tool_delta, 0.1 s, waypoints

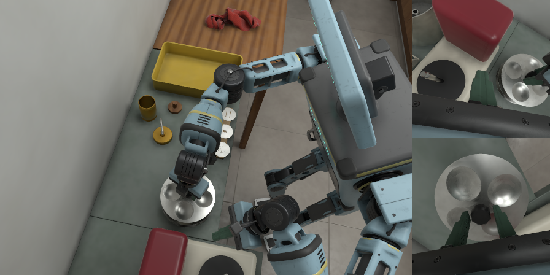R 5 982 350, -1 100 0, 82 1 -57, 41. L 89 886 193, -63 77 -10, -17 -1 99, 0. Base. Camera 1107, 6 87 49, 100 -6 0

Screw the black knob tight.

R500500500500500501479 L500500500501500500500 B500500500
